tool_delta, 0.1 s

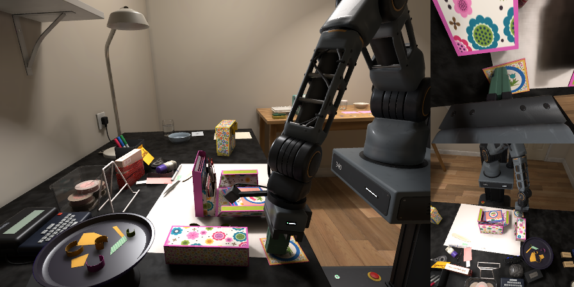R 108 336 397, -14 99 0, 3 0 100, 0. Camera 352, -1 28 96, 100 4 0

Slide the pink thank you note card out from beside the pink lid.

R502499495500499500529
